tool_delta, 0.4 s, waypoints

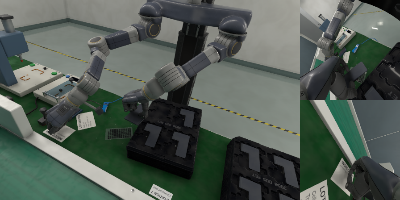R -337 553 495, -44 88 16, -45 -5 -89, 0, tips 18 38 106, 20 52 108, 7 44 68, -10 42 60, -21 41 55. L -21 448 501, -5 100 -6, 85 1 -53, 19, tips 17 -23 107, 17 -69 108, 6 -45 63, -10 -43 56, -22 -41 51. Camera 563, 5 60 80, 100 -9 0

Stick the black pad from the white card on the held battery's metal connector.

R499497492499499497500t500502499i500497499m500500499r500500500l501500500 L500500500500500500485t500492497i501508497m500500500r500500500l500500500
